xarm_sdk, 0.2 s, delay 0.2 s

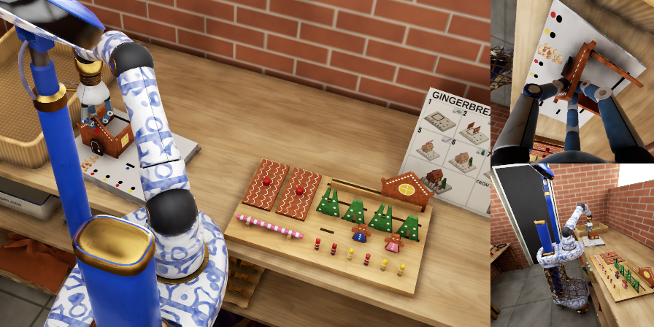R 426 424 939, -5 1 -100, 99 -13 -5, 5, tips 0 -15 147, 5 5 146, -8 6 145. Base. Camera -738 -435 2216, 66 22 -72, 35 -94 3
arm.set_servo_cartesian([426.4, 423.8, 939.2, -177.2, -0.3, 82.3])
arm.set_gripper_position(30)
arm.move_thumb(0.0, -14.8, 147.0)
arm.move_index(4.8, 5.2, 146.4)
arm.move_middle(-8.0, 5.5, 144.7)
base.move(0.0, 0.0, 0.0)

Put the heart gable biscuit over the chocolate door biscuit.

arm.set_servo_cartesian([426.4, 424.0, 939.1, -177.2, -0.3, 82.3])
arm.set_gripper_position(97)
arm.move_thumb(0.0, -21.2, 146.2)
arm.move_index(12.7, 9.2, 146.3)
arm.move_middle(-14.2, 9.5, 144.9)
